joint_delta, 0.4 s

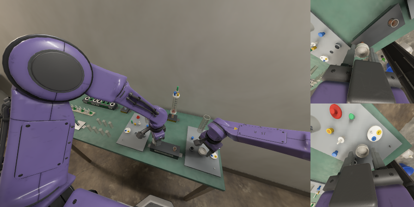R joints 117 42 46 114 80 70 -91, 448 -183 51, 0 0 -100, -74 -68 0, 53. L joints 148 -2 27 118 -12 -40 0, 410 89 100, 0 0 -100, -80 -60 0, 42. Torso joints 781. Base. Camera 130 21 644, 71 19 -68, 25 -97 0

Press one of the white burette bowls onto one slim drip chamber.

R474491496488489478513500 L466481488494483539493488 B500500500
